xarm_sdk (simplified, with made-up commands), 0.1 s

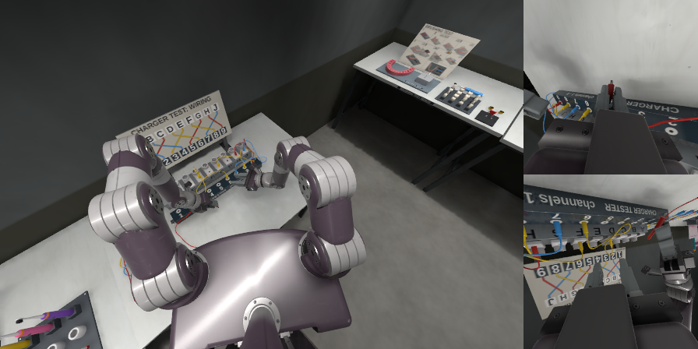R 464 48 154, 37 85 -38, -92 40 0, 32. L 376 168 95, 18 -44 -88, -10 88 -46, 11. Base. Camera 11 -10 908, 52 -8 -85, -15 -99 0
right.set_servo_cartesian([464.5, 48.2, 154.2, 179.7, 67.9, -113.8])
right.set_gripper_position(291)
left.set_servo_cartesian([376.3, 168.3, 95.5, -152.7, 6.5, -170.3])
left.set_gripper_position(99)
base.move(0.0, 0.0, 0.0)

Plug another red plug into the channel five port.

right.set_servo_cartesian([464.5, 48.0, 154.2, 179.4, 67.9, -114.0])
left.set_servo_cartesian([411.0, 169.3, 101.4, -155.7, 20.8, -180.1])
left.set_gripper_position(0)
base.move(-0.2, 0.0, 0.0)
